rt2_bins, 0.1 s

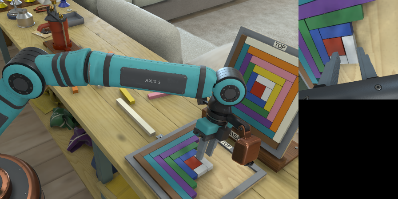R 764 -569 51, -25 -3 -97, 96 13 -25, 31. Base. Camera 329 -1047 719, 37 71 -60, 88 -47 -1

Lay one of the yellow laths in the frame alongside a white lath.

0 124 141 131 130 127 126 181 128 128 128
